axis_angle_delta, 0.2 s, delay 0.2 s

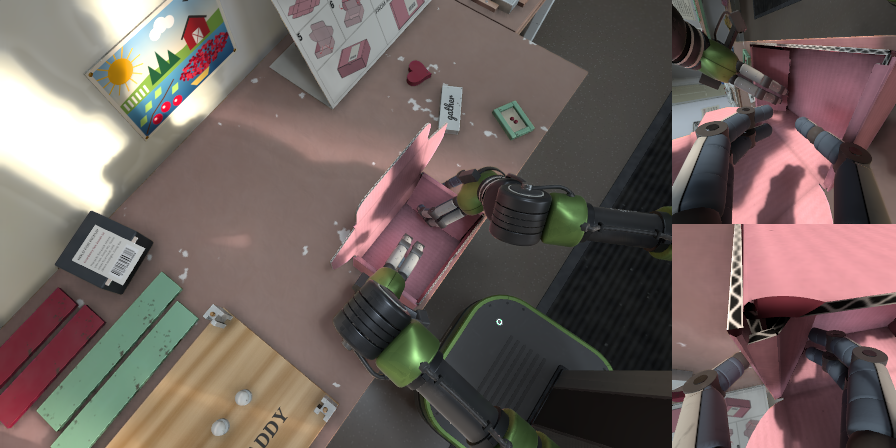R 494 -107 35, 53 17 -83, -7 99 16, 48, tips 0 -33 145, 12 34 147, -12 31 147. L 478 38 102, 9 -83 -56, 6 56 -82, 24, tips 0 21 146, 12 -20 146, -12 -20 147. Base. Camera 440 243 826, 22 -23 -95, -79 -61 -3

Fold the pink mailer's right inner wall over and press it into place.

right position: 0.6 -0.6 -0.6; rotation: -0.79 -0.27 -0.54 10.6; gripper: 3.8; thumb: 0.0 0.6 0.0; index: 0.0 0.0 -0.1; middle: 0.0 -0.8 0.0
left position: 0.0 0.0 -0.6; rotation: -0.97 0.21 -0.15 1.2; gripper: 3.3; thumb: 0.0 1.0 0.1; index: 0.0 0.0 0.0; middle: 0.0 0.0 0.0
base: 0.0 0.0 0.0
